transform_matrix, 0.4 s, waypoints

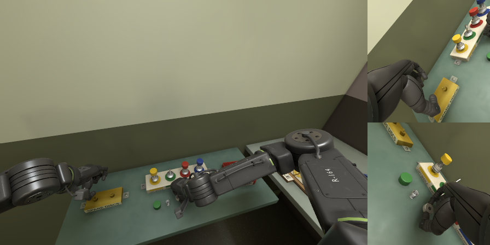R 427 -84 773, 0 0 -100, 92 38 0, 9, tips 15 24 90, 15 53 91, 5 37 54, -8 35 48, -18 34 44. L 471 167 886, 0 0 -100, -92 40 0, 24, tips 13 -14 91, 14 -65 92, 5 -37 62, -8 -34 55, -18 -32 50. Base. Camera 139 -23 1323, 80 -22 -56, -27 -96 0
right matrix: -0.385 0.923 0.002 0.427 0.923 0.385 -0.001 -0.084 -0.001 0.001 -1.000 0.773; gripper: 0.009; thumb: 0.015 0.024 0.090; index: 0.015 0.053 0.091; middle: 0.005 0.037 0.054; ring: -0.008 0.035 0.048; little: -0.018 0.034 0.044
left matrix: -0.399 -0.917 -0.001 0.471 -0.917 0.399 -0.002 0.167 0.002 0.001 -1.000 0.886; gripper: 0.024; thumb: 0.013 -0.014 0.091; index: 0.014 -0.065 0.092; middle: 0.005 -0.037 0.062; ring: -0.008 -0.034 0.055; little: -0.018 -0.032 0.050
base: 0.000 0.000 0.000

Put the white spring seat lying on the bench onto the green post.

right matrix: -0.384 0.923 0.001 0.490 0.923 0.384 -0.001 -0.075 -0.002 0.001 -1.000 0.843; gripper: 0.000; thumb: 0.015 0.028 0.089; index: 0.015 0.050 0.090; ring: -0.008 0.035 0.049; little: -0.018 0.035 0.044
left matrix: -0.399 -0.917 -0.001 0.471 -0.917 0.399 -0.002 0.167 0.002 0.000 -1.000 0.886; index: 0.013 -0.065 0.092; ring: -0.009 -0.034 0.055; little: -0.018 -0.032 0.049
